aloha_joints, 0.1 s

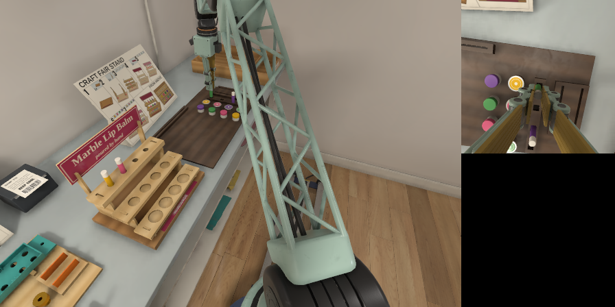R joints 24 55 58 0 67 -54, 950 -416 894, 0 0 -100, 49 -87 0, 14. Torso joints 10. Base. Head -38 44. Camera 45 159 1443, 57 -44 -70, -61 -79 0
[0.425, 0.961, 1.007, 0.003, 1.173, -0.943, 0.08, 0.010, 0.000, 0.000, 0.000, -0.661, 0.769]

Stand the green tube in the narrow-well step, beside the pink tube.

[0.414, 0.892, 1.102, 0.002, 1.147, -0.931, 0.00, 0.010, 0.000, 0.000, 0.000, -0.660, 0.769]
